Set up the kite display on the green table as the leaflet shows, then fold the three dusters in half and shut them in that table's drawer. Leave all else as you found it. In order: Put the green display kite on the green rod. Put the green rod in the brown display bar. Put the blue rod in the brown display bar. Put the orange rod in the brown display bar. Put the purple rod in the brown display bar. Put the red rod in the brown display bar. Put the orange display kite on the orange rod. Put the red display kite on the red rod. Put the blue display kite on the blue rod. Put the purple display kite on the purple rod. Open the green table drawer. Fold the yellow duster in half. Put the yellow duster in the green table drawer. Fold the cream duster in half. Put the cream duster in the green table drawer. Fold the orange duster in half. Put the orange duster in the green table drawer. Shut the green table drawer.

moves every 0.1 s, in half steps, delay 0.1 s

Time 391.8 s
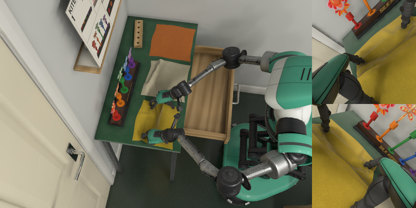C563 R500879439498600500400498505096t515488623i524606624m506609625r491540565l479539559e591839491 L490880391499600501596501473096t515512623i524396624m506390624r490460566l479461559e565805321

R503510501t500503500m500487502
Lm500513502
R503510501t500503500m499488502 Lt500497501m500513502
Lm500513502
Lm500513502
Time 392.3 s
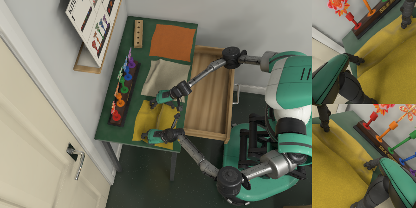C563 R500879439498600500400498505096t515491623i524606624m506605625r491540565l479539559e591839491 L490880391499600501596502473096t515509623i524395624m506393625r490460566l479461559e565805321

Lt501498501
Rm500490502 L504508498
Rm500491502 Li500499500m500513502
R503508501t501501501 Lt500499500
hold
R503510501 Lm501510502
Rm499492501 L504510498
hold
R503508501 L504510498t500502500m500509501
Lt500503500
R503510501m500493501 Lm500508501
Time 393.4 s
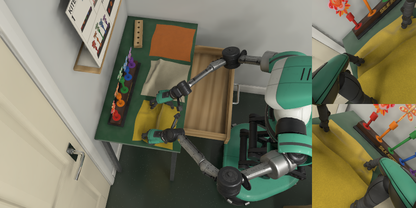C563 R500879439498600500400498505096t516492624i524606624m506605626r491540565l479539559e591839491 L490879391498600501596502473096t515509623i524395625m507395626r490460566l479461559e565805321

Lt500503499
Rt500500499
Rm499494500 Lm500507501
hold
R503508501t500498501 Lt500499500m500507501
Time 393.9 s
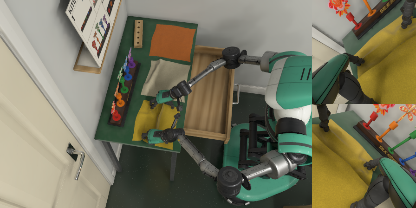C563 R500879439498600500400498505096t516492623i524606624m506605625r491540565l479539559e591839491 L490879391498600501596502473096t515513622i524395625m507395626r490460566l479461559e565805321

R503508501t500497500 Lt500499501
Rm500494501 Lm500506502
Lm500506501
Rt500498499m500495502
R503510501m500495502 Lm500506501
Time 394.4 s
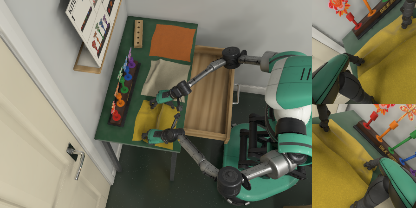C563 R500879439499600500400499505096t516490623i524606624m506605625r491540565l479539559e591839491 L490879391498600501596502473096t515512623i524395625m507395626r490460566l479461559e565805321

Rt500501500m500496502
Rt500499500 Lm500505501
hold
Rt500498500
Lt500501500
Rt499499500
Rm499496501
R501508502 Lm499505501
Rm499497501 L502510499t499500500
R501510502
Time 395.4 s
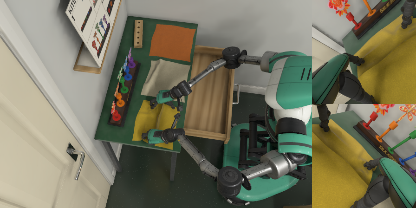C563 R500879439498600500400498505096t515488623i524606624m506606626r491540565l479539559e591839491 L490879391498600501596502473096t515512623i524395625m506394625r490460566l479461559e565805321

Rm500497500
Lm500504501
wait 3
Rt501500500
Rm499497501 Lt500499500
hold
Rt500501500
Lm500503501
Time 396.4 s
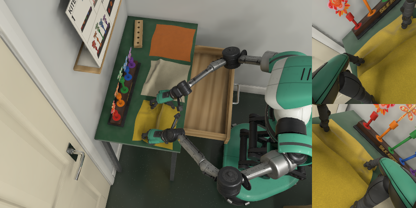C563 R500879439498600500400498505096t515488623i524606624m506606625r491540565l479539559e591839491 L490879391498600501596502473096t515512623i524395625m506394625r490460566l479461559e565805321

Rm500498502
hold
Lm501503501
Lt501501500
Rt500499500
hold
Rm499498500
Lt500500499m500503501
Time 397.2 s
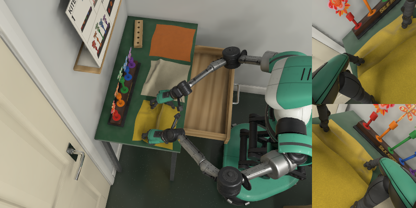C563 R500879439498600500400498506096t515487623i524606624m506606626r491540565l479539559e591839492 L491879391498600501596502473096t516512623i524395625m507394625r490460566l479461559e565805321

R500508500 L502508499
R501496502 L502498499
R501488502m500498501 L502488499t500499501
R498488501
Rm501501500 Lm500500499
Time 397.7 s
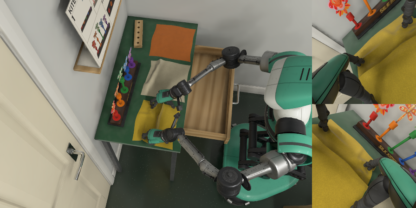C563 R500878439499600500400499506096t515487623i524606624m506605626r491540565l479539559e591839492 L491878391500600500596500473096t516512623i524395625m507396626r490460566l479461559e565804320

R502498499 Lm500498499
Rm500502499 Lm500497499
Rt500509501i500496501m500497499 Lt499495501i500504501m500503500
R498500501t500515502i500491501m500491500 L496500502t499489501i500510501m500510500
R494500502t500516501i500488501m500488500 L494498502t500489501i500511500m500512500
R494500502t500514500i500488500m500488500 L494498502t500488500m500512500
